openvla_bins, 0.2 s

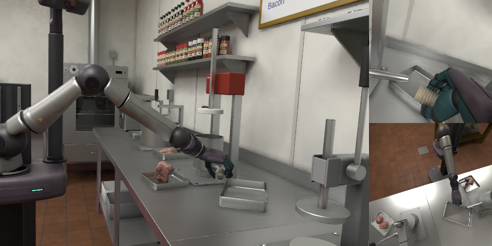R 140 196 1191, 26 87 41, 96 -27 -3, 31, tips 15 22 124, 21 68 125, 4 68 125, -13 66 122, -28 65 109. Camera 1293, 5 -99 -11

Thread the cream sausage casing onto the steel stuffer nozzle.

146 131 134 128 100 122 43 128 128 128 128 128 128 128 128 128 128 128 128 128 128 128
